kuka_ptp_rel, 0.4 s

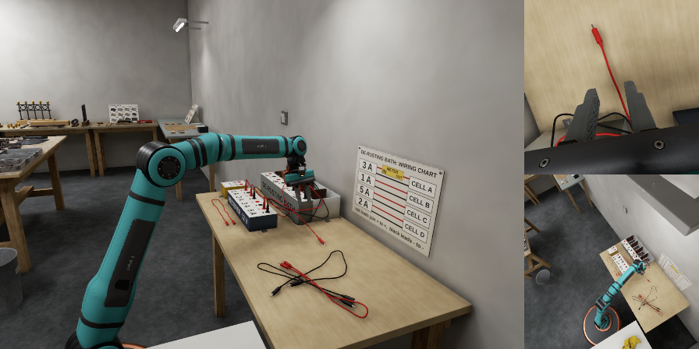R joints -7 20 77 -17 82 -66, 867 37 152, 8 -29 -95, -96 23 -15, 30. Camera 76 -890 619, 51 81 -28, 85 -53 1

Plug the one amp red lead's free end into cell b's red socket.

PTP_REL {A1 6.83, A2 2.48, A3 0.34, A4 6.03, A5 -1.78, A6 -20.70}
